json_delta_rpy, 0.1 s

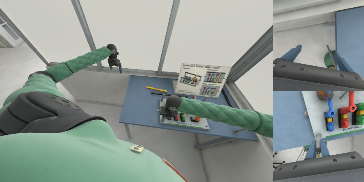R 471 -5 92, 0 0 -100, 38 -92 0, 15. L 658 589 169, 0 0 -100, 0 -100 0, 110. Base. Camera 128 43 754, 54 31 -78, 50 -86 0

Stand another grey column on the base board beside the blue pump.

{"right": {"position": {"x": 0.2, "y": 0.1, "z": -1.6}, "grip": 0.06}}
